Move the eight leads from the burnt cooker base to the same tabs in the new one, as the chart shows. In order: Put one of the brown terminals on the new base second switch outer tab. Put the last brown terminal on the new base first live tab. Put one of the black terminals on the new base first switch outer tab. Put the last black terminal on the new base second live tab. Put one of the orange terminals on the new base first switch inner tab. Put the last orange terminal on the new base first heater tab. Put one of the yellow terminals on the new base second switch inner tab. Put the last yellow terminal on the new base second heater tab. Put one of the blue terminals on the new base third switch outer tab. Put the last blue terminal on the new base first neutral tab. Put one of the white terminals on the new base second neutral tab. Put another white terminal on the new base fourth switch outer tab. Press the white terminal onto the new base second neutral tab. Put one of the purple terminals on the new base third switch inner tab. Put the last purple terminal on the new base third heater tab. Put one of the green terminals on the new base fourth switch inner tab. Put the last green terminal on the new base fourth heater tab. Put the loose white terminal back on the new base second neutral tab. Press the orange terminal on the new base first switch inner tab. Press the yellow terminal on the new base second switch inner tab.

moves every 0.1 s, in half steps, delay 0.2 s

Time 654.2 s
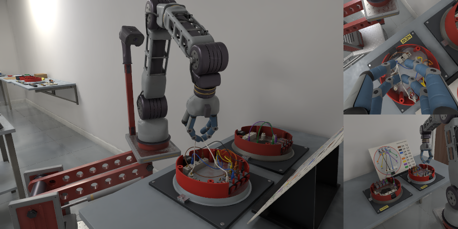C516 R517563419495595532599499516016t518484647i518516646m482506645r482494644e487467480

R488484547492486499500
R490490546491486497500
R492496548491486497500
R492498548491486497500
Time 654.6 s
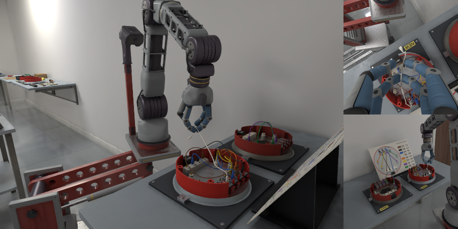C516 R514560429494597525596500527016t518484647i518516646m482506645r482494644e483462493

R494500546491486497500
R497500539491488497500
R497500529494490499500
R498500514
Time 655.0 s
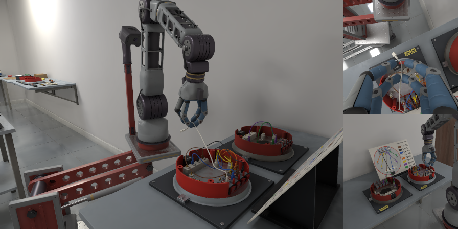C516 R513560439493598518593500536016t518484647i518516646m482506645r482494644e479460505

hold
hold
R500500500
hold
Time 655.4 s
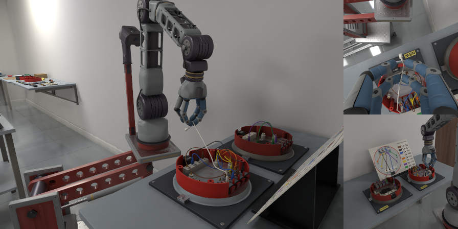C516 R513560440493598517592500539016t518484647i518516646m482506645r482494644e478459507

hold
hold
hold
hold
